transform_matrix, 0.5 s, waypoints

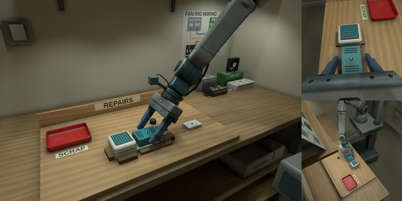R 436 433 59, -5 63 -77, 100 8 1, 74. Base. Camera -19 617 387, 84 -36 -41, -40 -92 0
matrix: -0.066 0.997 -0.045 0.436 0.772 0.080 0.631 0.433 0.632 0.007 -0.775 0.059; gripper: 0.074
base: 0.000 0.000 0.000

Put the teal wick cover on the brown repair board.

matrix: -0.072 0.996 -0.045 0.435 0.771 0.084 0.631 0.434 0.632 0.011 -0.775 0.060; gripper: 0.049
